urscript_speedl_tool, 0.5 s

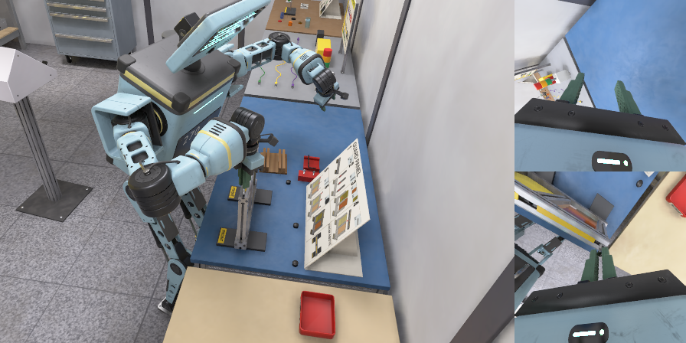R 8 755 882, 0 100 -1, 63 -1 -78, 8. L 364 812 1514, 29 77 57, -61 61 -51, 56. Base. Camera 1043, 4 63 78, 100 -6 0

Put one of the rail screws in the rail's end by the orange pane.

speedl(in_tool([0.001, 0.001, 0.024, 0.00, 0.00, 0.00]), a=5) # right
rq_move(255) # right
speedl(in_tool([0.000, 0.000, 0.000, 0.00, 0.00, 0.00]), a=5) # left
rq_move(124) # left
set_base([0.000, 0.000, 0.000])
